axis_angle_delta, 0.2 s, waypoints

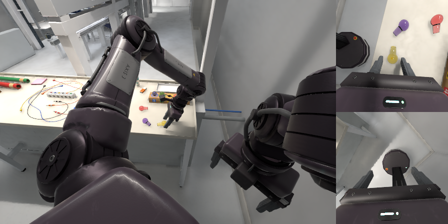R 303 55 242, 0 0 -100, 0 -100 0, 110. L 413 453 31, -36 26 -90, 59 81 0, 50. Camera 108 66 584, 46 55 -70, 77 -64 0

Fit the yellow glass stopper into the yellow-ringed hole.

right position: 0.0 0.0 0.0; rotation: 0.73 -0.68 0.08 0.1
left position: -0.2 0.1 -1.1; rotation: -0.09 -0.20 0.98 0.3
